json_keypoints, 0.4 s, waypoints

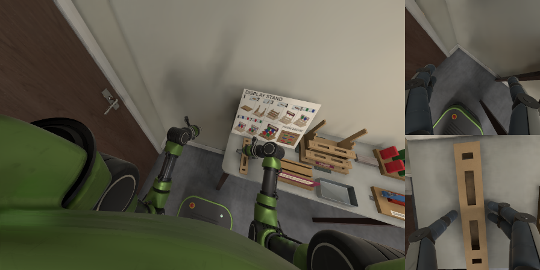R 496 -138 28, 27 1 -96, 4 -100 0, 53, tips 0 -36 145, 12 35 147, -12 35 147. L 501 229 111, 47 33 -82, 57 -82 0, 126, tips 0 75 145, 12 -74 147, -12 -74 147. Base. Camera 97 20 808, 49 15 -86, 30 -95 0
{"right": {"points": [463.1, -139.2, 143.1, 494.4, -101.2, 27.7, 497.3, -174.3, 27.6], "thumb": [0.0, -35.7, 145.3], "index": [11.5, 34.5, 146.8], "middle": [-11.5, 34.6, 146.9]}, "left": {"points": [444.4, 189.7, 209.9, 542.2, 168.7, 111.3, 458.8, 288.7, 111.4], "thumb": [0.0, 75.2, 145.4], "index": [11.5, -74.1, 146.5], "middle": [-11.5, -74.1, 146.5]}, "base": [0.0, 0.0, 0.000]}

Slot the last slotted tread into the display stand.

{"right": {"points": [463.7, -139.1, 133.4, 495.3, -101.2, 18.1, 498.1, -174.2, 18.0], "thumb": [0.0, -34.9, 145.4], "index": [11.5, 34.2, 146.9], "middle": [-11.5, 34.5, 147.0]}, "left": {"points": [444.1, 189.7, 210.1, 542.0, 168.8, 111.5, 458.6, 288.7, 111.5]}, "base": [-0.1, 0.1, 0.000]}
